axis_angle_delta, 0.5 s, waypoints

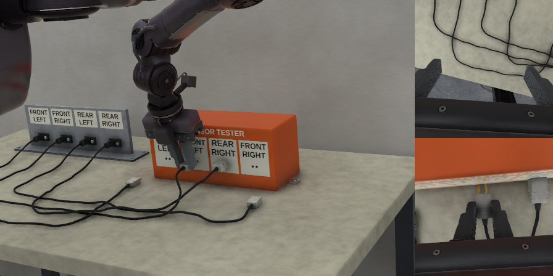R 550 -175 60, 33 -7 -94, -22 -98 0, 19. L 514 222 304, 0 0 -100, 0 -100 0, 110. Camera -714 -680 496, 91 32 -27, 31 -95 -10

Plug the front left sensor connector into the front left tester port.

right position: 2.0 -0.5 0.0; rotation: 0.04 -0.77 0.63 0.7; gripper: 0.0
left position: 0.0 0.0 0.0
